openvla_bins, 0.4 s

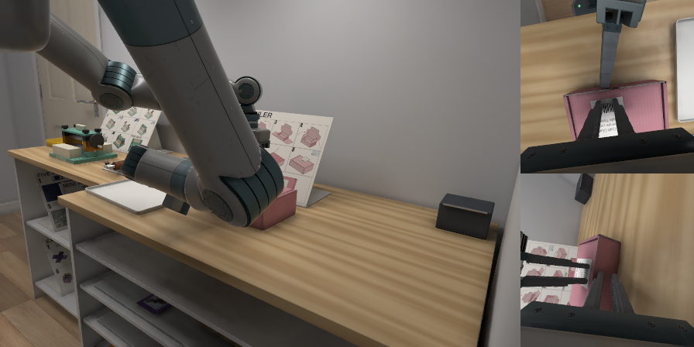R -86 85 924, 66 40 63, -36 91 -20, 19. L -48 40 959, -6 97 23, -80 -19 58, 26. Base. Camera 375, 4 -96 -26

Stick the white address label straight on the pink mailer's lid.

126 118 82 128 128 128 82 117 69 129 128 128 128 99 128 128 128
